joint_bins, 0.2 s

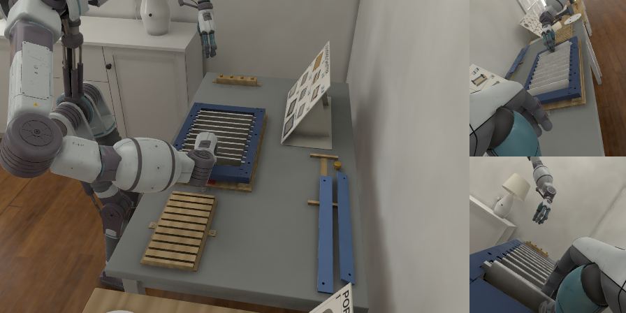R joints 49 63 -74 101 148 -45 -107, 479 -170 865, 1 55 -83, 0 83 55, 5, tips 21 47 151, 27 72 154, 6 73 154. L joints 45 107 -69 128 122 -32 -66, 342 432 992, 1 0 -100, -46 89 0, 50, tips 22 -23 153, 29 -93 155, 6 -93 154. Torso joints 555. Base. Camera 757 -1329 1736, -13 80 -59, 99 16 0

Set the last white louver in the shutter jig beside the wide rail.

128 128 128 128 128 128 128 27 128 127 128 128 128 128 128 128 128 128 128 128 128 128 128 128 107 128 128 128 128 128 128 128 128 128 128 128 128 128
